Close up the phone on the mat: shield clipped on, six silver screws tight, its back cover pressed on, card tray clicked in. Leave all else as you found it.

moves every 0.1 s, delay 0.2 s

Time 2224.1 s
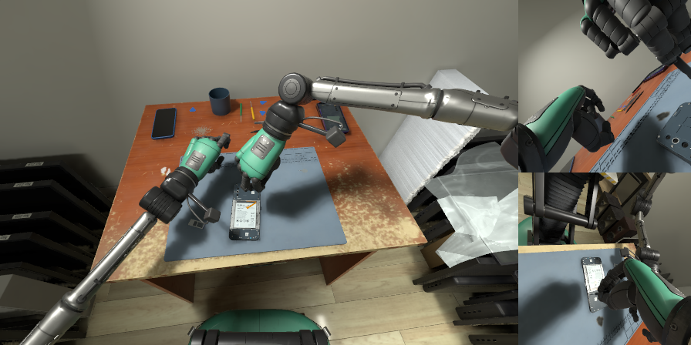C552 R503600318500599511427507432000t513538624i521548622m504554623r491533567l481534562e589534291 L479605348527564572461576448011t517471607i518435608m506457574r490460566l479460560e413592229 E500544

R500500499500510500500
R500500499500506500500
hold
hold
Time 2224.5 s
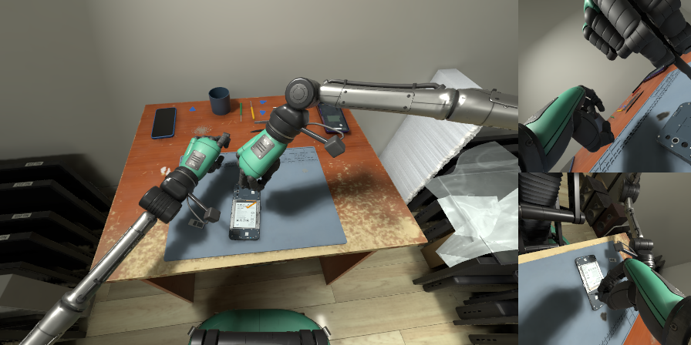C552 R503600318501599511417507445000t513538624i521548622m504554623r491533567l481534562e591533290 L479605348527564572461576448011t517471607i518435608m506457574r490460566l479460560e413592229 E500544

hold
hold
hold
hold
hold
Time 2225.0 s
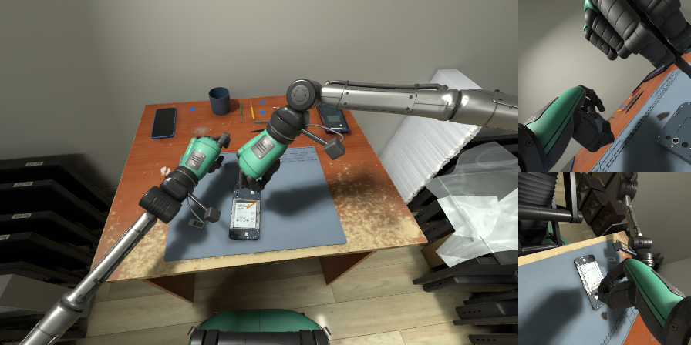C552 R503600318501599511416507445000t513538624i521548622m504554623r491533567l481534562e591533290 L479605348527564572461576448011t517471607i518435608m506457574r490460566l479460560e413592229 E500544

R499499500500501500500
R499498500
R500497500501497500500
R501497500501492500500
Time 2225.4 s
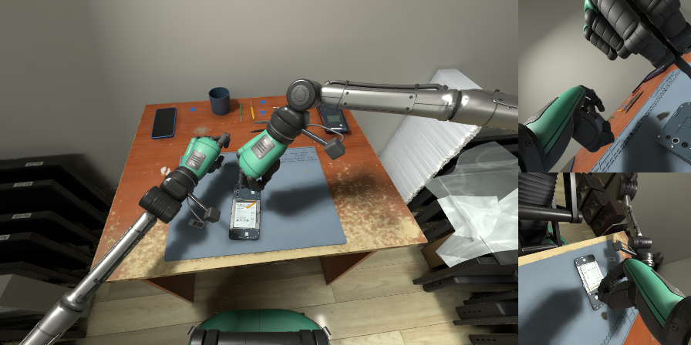C552 R503599318502599511416507446000t513538624i521548622m504554623r491533567l481534562e591532290 L479605348527564572461576448011t517471607i518435608m506457574r490460566l479460560e413592229 E500544

R501498501500482500500
R501499501500473500500
R501499502500461500500e474503511
R502500502501454500500
